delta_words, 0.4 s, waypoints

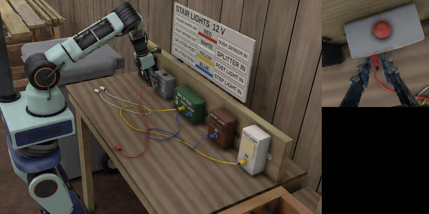R -11 874 1723, 29 94 18, 48 2 -88, 28. Base. Camera 1778, 2 51 86, 100 -3 0

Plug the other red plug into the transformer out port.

R left 34 up 40 near 51 ccw 8 B500500500
